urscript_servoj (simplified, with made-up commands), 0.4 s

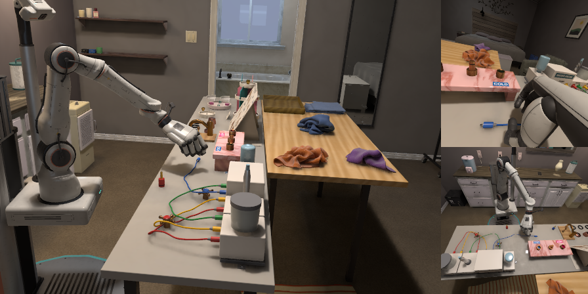R joints -33 2 126 -82 44 119, 596 199 54, 33 19 -92, 77 -62 14, 15, tips 24 41 155, 24 93 157, 9 62 105, -14 57 94, -30 55 84. Torso joints 350. Base. Camera 547 -1403 672, 9 94 -34, 100 -8 4
servoj([-0.5690, 0.0408, 2.1975, -1.4244, 0.7662, 2.0810])
rq_move(227)
set_thumb([0.024, 0.041, 0.155])
set_index([0.024, 0.093, 0.157])
set_middle([0.009, 0.062, 0.105])
set_ring([-0.014, 0.057, 0.094])
set_little([-0.030, 0.055, 0.084])
set_torso([0.350])
set_base([0.000, 0.000, 0.0000])

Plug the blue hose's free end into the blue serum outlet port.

servoj([-0.5780, 0.0408, 2.2111, -1.4097, 0.6020, 2.0580])
rq_move(228)
set_little([-0.030, 0.055, 0.085])
set_base([0.000, 0.000, 0.0001])
